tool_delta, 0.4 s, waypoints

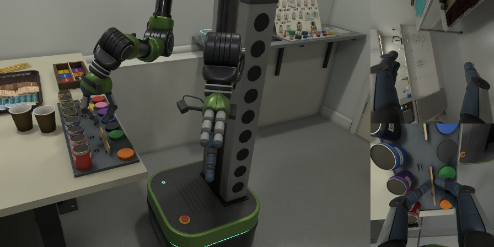R -250 471 847, 1 100 1, 91 -1 41, 11, tips 0 -14 145, 12 13 147, -12 13 146. L 58 354 486, -14 46 -88, 7 89 45, 126, tips 0 75 145, 12 -74 147, -12 -74 147. Base. Camera 1306, 1 50 87, 100 -3 0

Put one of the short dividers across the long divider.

R499501546500500500499t500500500i500500500m500500500 L500500500 B500500500
